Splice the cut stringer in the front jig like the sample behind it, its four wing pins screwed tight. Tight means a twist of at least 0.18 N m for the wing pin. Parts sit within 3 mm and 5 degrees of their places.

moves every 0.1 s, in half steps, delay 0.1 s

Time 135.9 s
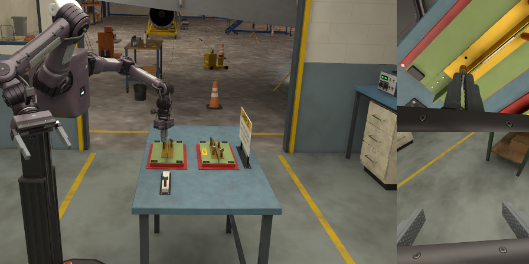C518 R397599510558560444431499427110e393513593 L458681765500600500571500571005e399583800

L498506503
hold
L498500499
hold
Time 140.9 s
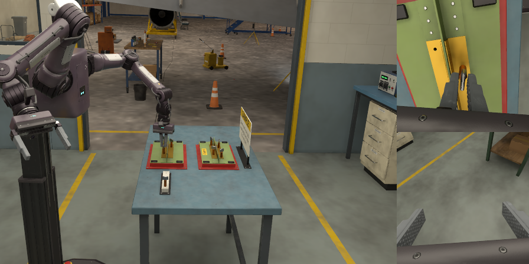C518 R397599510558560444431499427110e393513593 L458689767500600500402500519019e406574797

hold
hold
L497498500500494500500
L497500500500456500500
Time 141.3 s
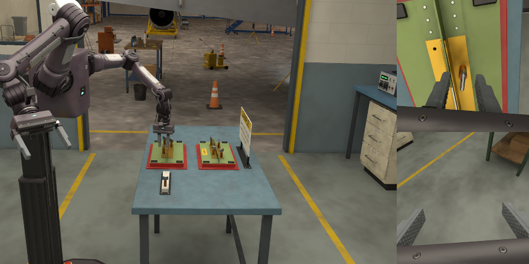C518 R397599510558560444431499427110e393513593 L458689767500600500402500519035e406574797

L497500500500416500500
L499500502500400500500
L499498502500396500500
L497498500500394500500
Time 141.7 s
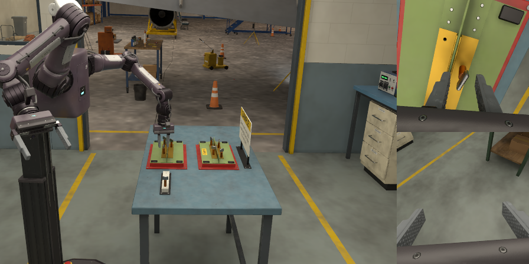C518 R397599510558560444431499427110e393513593 L458689767500600500406500467035e405576797

L497500500500396500500e501512498
L497500500500396500500
L500498500500396500500
L497500500500396500500
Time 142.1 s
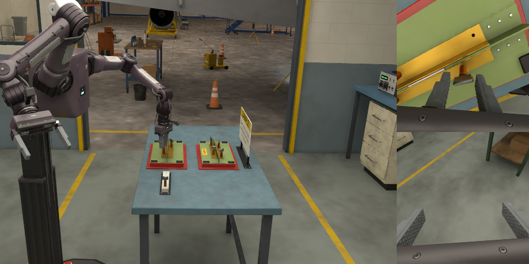C518 R397599510558560444431499427110e393513593 L458689767500600500459500409035e403579798

L497500500500396500500
L497498500500396500500e501508498
L497498500500396500500
L500498500501396498500
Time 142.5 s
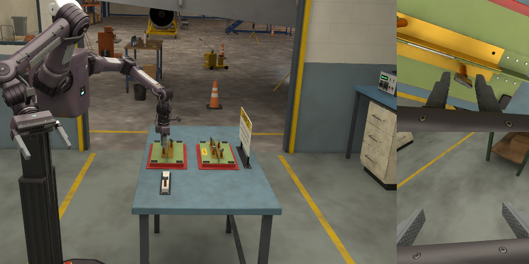C518 R397599510558560444431499427110e393513593 L457689767500600500537500407035e402582799

L497500500500394500500
L497500500500394500500
L497500500500396500500
L500498500500396500500e502508497
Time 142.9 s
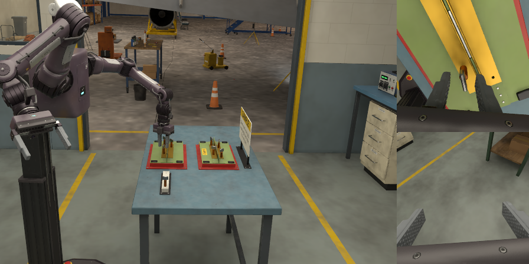C518 R397599510558560444431499427110e393513593 L457689767500600500596500472035e400585799

L499498502500396500500
L498498499500396500500
L497500500500396500500
L497500500500396500500e502508497
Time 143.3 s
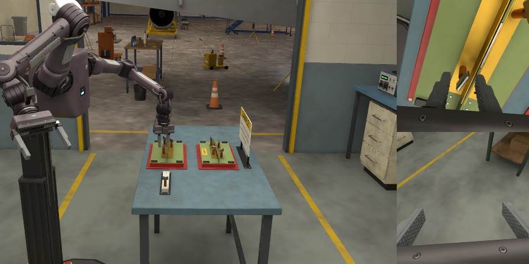C518 R397599510558560444431499427110e393513593 L457689767500600500587500550035e399587799

L496500502500396500500
L500498500500396500500
L497498500500396500500
L498498499498396499500
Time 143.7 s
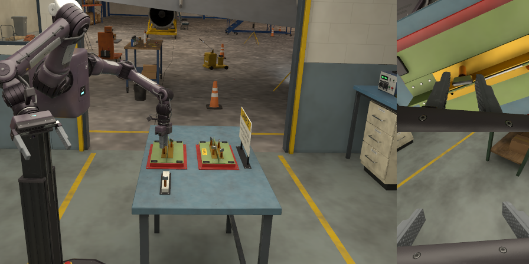C518 R397599510558560444431499427110e393513593 L457689767500600500534500594035e399589799

L497500500500396500500e502506497
L496500502500396500500
L498498499500402500500
L497498500500440500500
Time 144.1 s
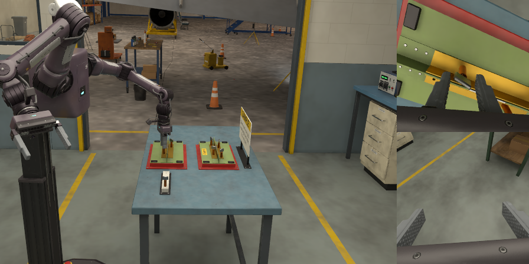C518 R397599510558560444431499427110e393513593 L458689767500600500456500590035e398590799

L498498499498480499500
hold
hold
L499500502500502500471
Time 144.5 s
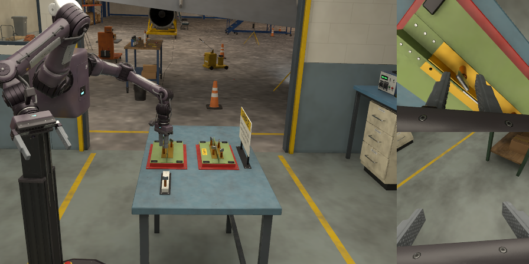C518 R397599510558560444431499427110e393513593 L457689767500600500433500575035e397591800

hold
hold
L497498500
hold
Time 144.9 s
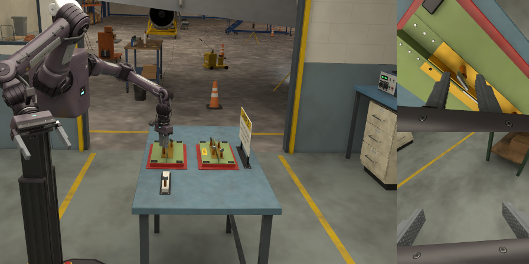C518 R397599510558560444431499427110e393513593 L458689767500600500434500575035e398591799

hold
hold
hold
L497498500500506500500
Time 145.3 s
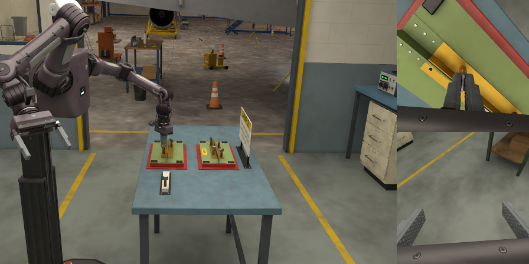C518 R397599510558560444431499427110e393513593 L458689767500600500434500575005e397591800

L497498500500544500500
L497498500500584500500
L497498500500600500500e510488497
L497498500500604500500
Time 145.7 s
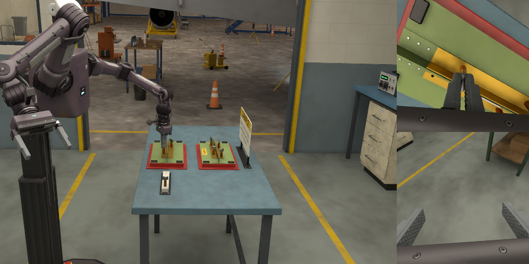C518 R397599510558560444431499427110e393513593 L457689767500600500462500593005e398591800

L497498500501606498500
L497498500501606498500
L497498500500604500500
L497498500500604500500e510488497
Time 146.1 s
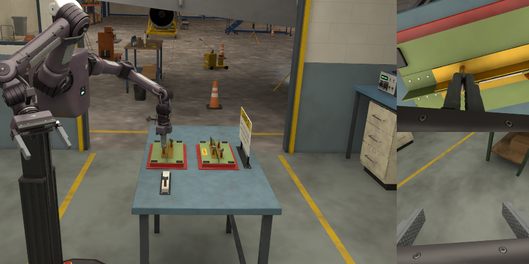C518 R397599510558560444431499427110e393513593 L457689767500600500541500591005e399588800

L497498500500604500500
L497498500500604500500
L497498500500604500500
L497498500500604500500
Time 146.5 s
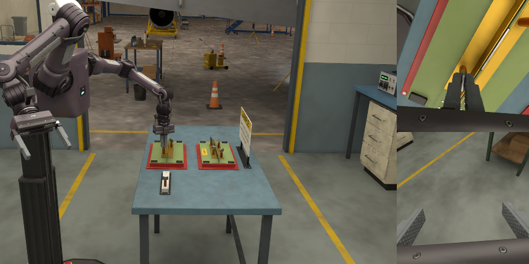C518 R397599510558560444431499427110e393513593 L458689767500600500597500525005e400586799

L497498500500606500500e511488496
L497498500501606498500
L497498500501604498500
L497498500500604500500
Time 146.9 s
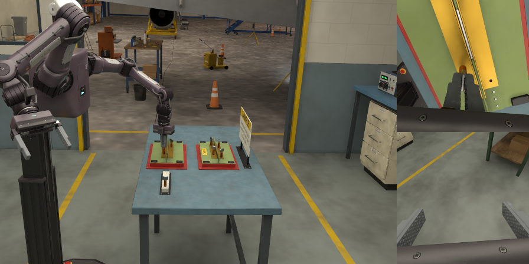C518 R397599510558560444431499427110e393513593 L458689767500600500590500456005e401584799

L497498500500604500500e511486496
L497498500500604500500
L497498500500606500500
L497498500500604500500
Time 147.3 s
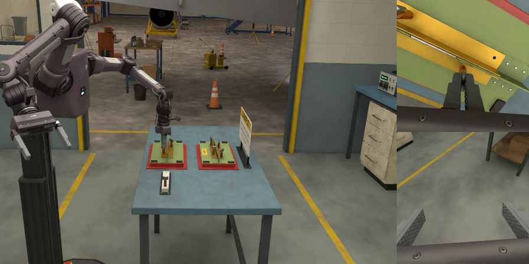C518 R397599510558560444431499427110e393514593 L458689767500600500531500405005e402581799

L497498500500604500500
L497498500500604500500e509488494
L496498502500606500500
L496498502500604500500
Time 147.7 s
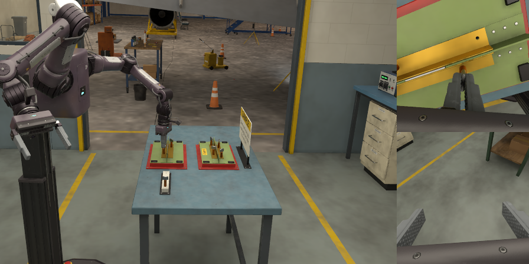C518 R397599510558560444431499427110e393513593 L458689767500600500453500412005e404579798

L496498502500604500500e513486492
L496498502500604500500
L496498502500604500500
L496498502500598500500
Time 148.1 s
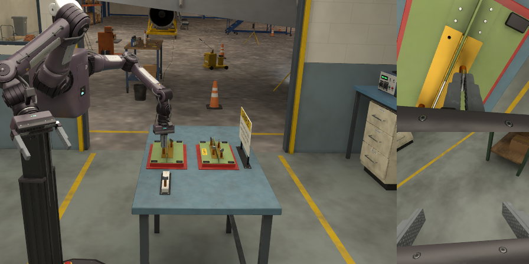C518 R397599510558560444431499427110e393513593 L458689767500600500404500473005e405576797

L496498502500560500500
L497498500500520500500
hold
hold
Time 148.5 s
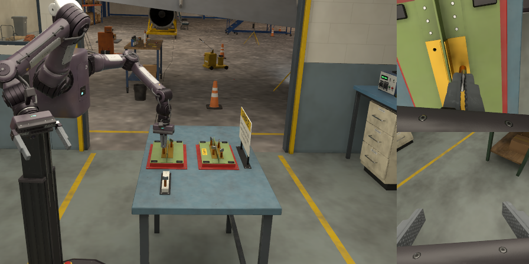C518 R397599510558560444431499427110e393513593 L458689767500600500402500519005e406575797

L496498502500500500530
hold
hold
hold
hold
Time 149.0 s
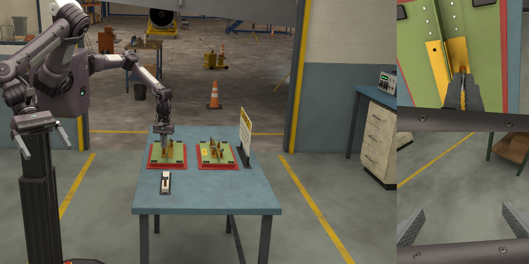C518 R397599510558560444431499427110e393513593 L457689767500600500402500520009e406575797

hold
L500498500
hold
L500498500500476500500
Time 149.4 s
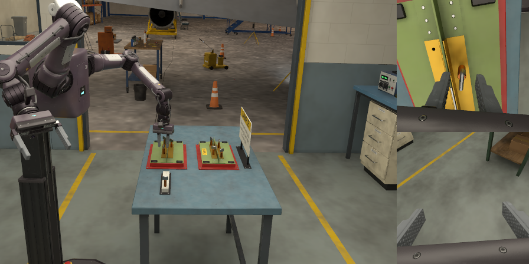C518 R397599510558560444431499427110e393513593 L457689767500600500402500520035e406575797

L498498499500432500500e501502498
L497500500500404500500
L499500502500398500500
L496500502500396500500
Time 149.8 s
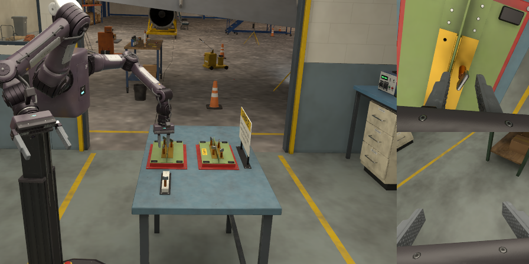C518 R397599510558560444431499427110e393513593 L458689767500600500406500467035e406576797

L497498500501396498500
L497498500500396500500
L497498500498396499500
L499500502500396500500
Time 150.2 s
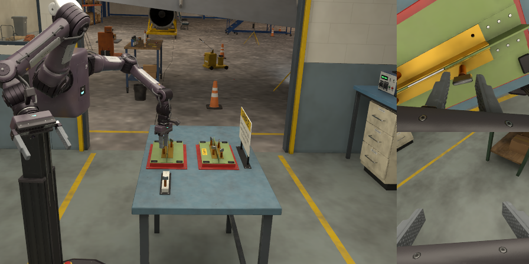C518 R397599510558560444431499427110e393513593 L457689767500600500459500409035e403579798

L499500502500394500500e501510498
L498498499500396500500
L497498500500396500500
L497498500500396500500
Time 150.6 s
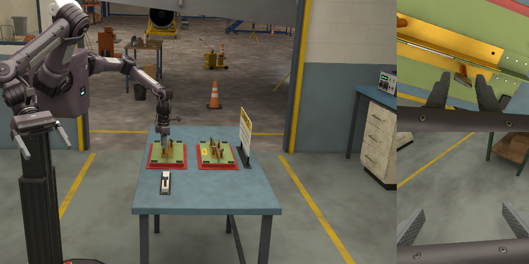C518 R397599510558560444431499427110e393513593 L458689767500600500537500407035e402582799

L497498500500396500500
L497500500500396500500e501504498
L497500500500396500500
L500498500500396500500
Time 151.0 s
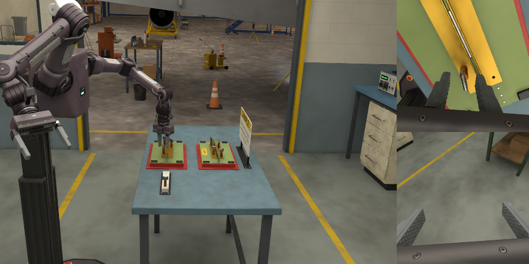C518 R397599510558560444431499427110e393513593 L457689767500600500593500462035e401584799

L499498502500394500500
L500498500500396500500
L497500500500396500500
L497500500500396500500
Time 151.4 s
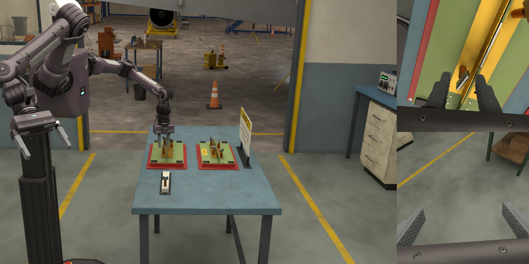C518 R397599510558560444431499427110e393513593 L458689767500600500591500540035e400586799

L497498500500396500500e502506497
L497498500500396500500
L497500500500396500500
L497500500500396500500
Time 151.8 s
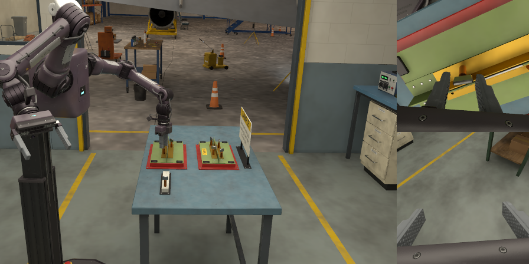C518 R397599510558560444431499427110e393513593 L457689767500600500534500594035e399588799

L500498500498396499500
L499498502498396499500e501506498
L497500500500394500500
L498498499500418500500
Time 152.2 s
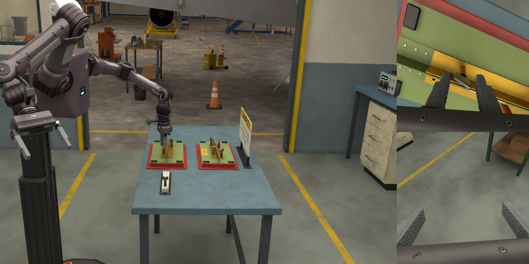C518 R397599510558560444431499427110e393513593 L457689767500600500456500590035e398590800

L497498500500462500500
hold
hold
L497500500500502500471
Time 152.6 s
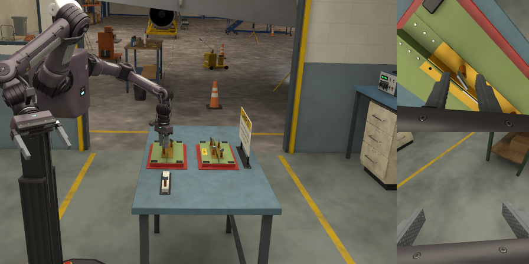C518 R397599510558560444431499427110e393513593 L457689767500600500433500575035e398591799

hold
hold
hold
hold
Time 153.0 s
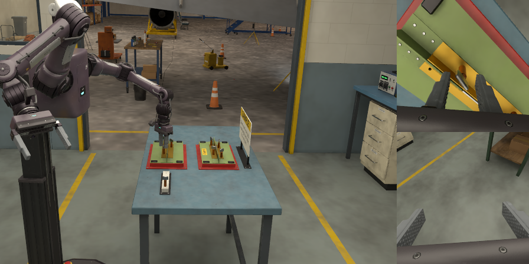C518 R397599510558560444431499427110e393513593 L457689767500600500434500575027e398591799

hold
hold
hold
L499498502500506500500
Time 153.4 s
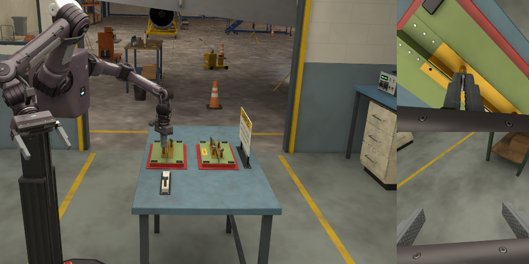C518 R397599510558560444431499427110e393513593 L457689767500600500434500575005e398591799

L499498502500544500500
L499498502500584500500
L499498502500600500500
L497498500500604500500e508486499
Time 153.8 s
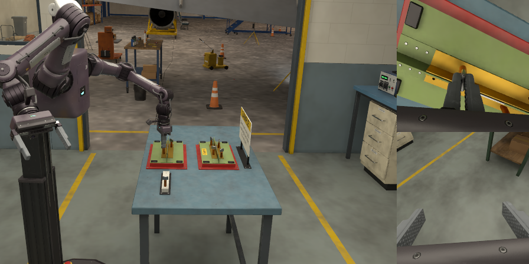C518 R396599510558560444431499427110e393513593 L457689767500600500471500596005e398591799

L497498500500604500500
L497498500500604500500
L497498500500606500500
L497498500500606500500
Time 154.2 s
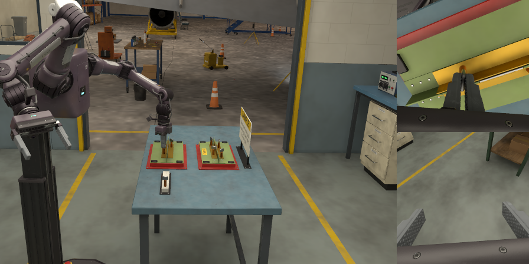C518 R397599510558560444431499427110e393514593 L457689767500600500549500587005e399588800

L497498500500604500500
L497498500500604500500e511488496
L497498500500604500500
L497498500500604500500
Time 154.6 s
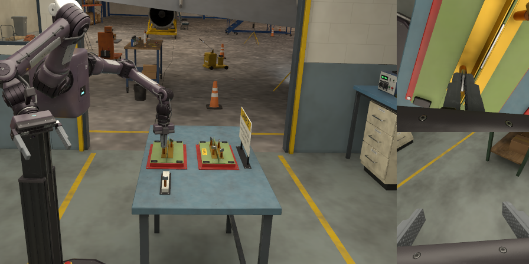C518 R397599510558560444431499427110e393513593 L458689767500600500597500525005e400586799

L497498500500606500500
L497498500500606500500
L497498500500604500500e511486496
L497498500500604500500
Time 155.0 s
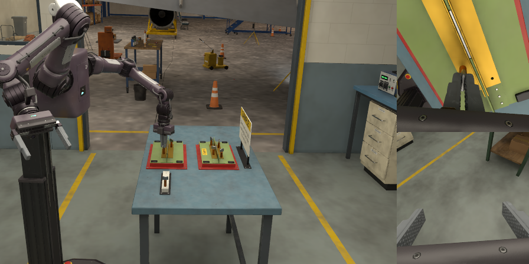C518 R397599510558560444431499427110e393513593 L458689767500600500585500447005e401585799

L497498500500604500500
L496498499500604500500
L496498499500606500500
L497498500500606500500e508484496
